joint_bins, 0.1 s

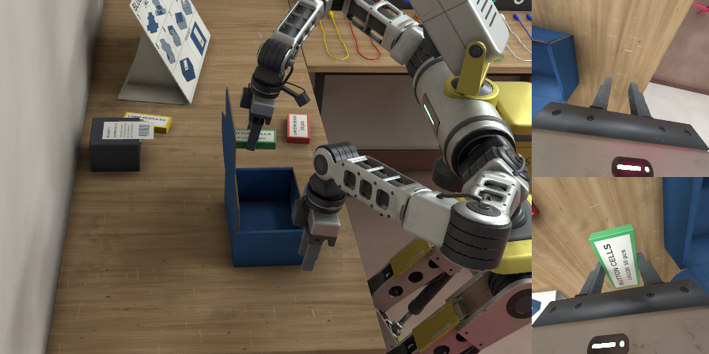R joints 115 51 -117 116 -90 74 -113, 434 -216 100, 19 -4 -98, 9 100 -2, 55. L joints 126 62 -120 128 -83 77 -118, 370 235 130, 15 -2 -99, 0 100 -2, 31. Torso joints 293. Base. Camera 595 1378 1093, -10 -82 -57, -99 9 5

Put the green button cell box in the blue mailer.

128 115 134 130 131 130 139 121 128 128 128 128 128 128 128 71 128 128 128 128
